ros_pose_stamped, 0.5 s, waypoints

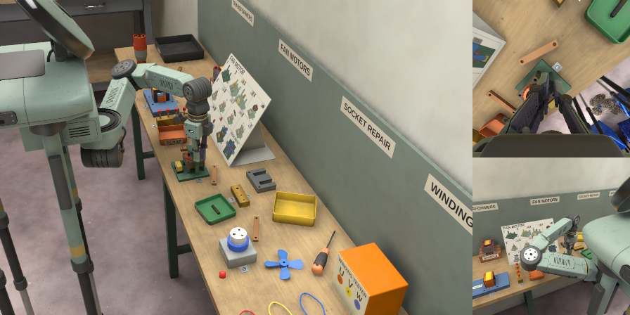R 528 18 92, 0 0 -100, -70 -71 0, 7. Base. Camera 185 -1276 1037, 28 76 -58, 95 -32 3
pose: {position: {x: 0.5280, y: 0.0180, z: 0.0917}, orientation: {x: 0.926, y: -0.378, z: -0.001, w: 0.000}}
gripper: {position: 0.0071}
base: {forward: 0.0000, left: 0.0000, turn_left: 0.000}

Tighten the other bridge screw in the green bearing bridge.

pose: {position: {x: 0.5293, y: 0.0166, z: 0.0918}, orientation: {x: 0.918, y: -0.396, z: 0.001, w: 0.003}}
gripper: {position: 0.0224}
base: {forward: 0.0000, left: 0.0003, turn_left: -0.001}
